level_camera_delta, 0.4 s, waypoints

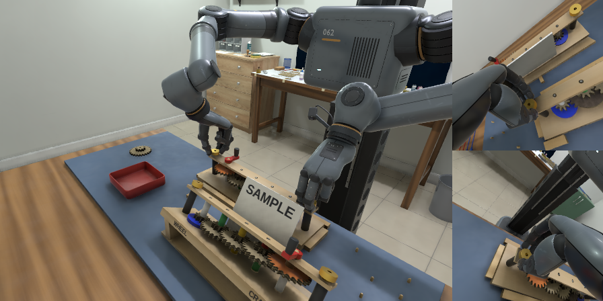R -24 349 692, 1 100 -1, 82 0 57, 18, tips 17 30 123, 25 64 124, 6 64 124, -14 43 56. L 191 349 462, 0 100 1, 66 -1 75, 18, tips 17 -28 123, 25 -63 124, 6 -62 124, -14 -43 56. Camera 1260, 1 45 89, 100 -3 0

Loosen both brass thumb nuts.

R502499500501418502485t499513497i500497499m500495498r500500500 L500499499499419500485t502486496i499507498m500506498r500500500
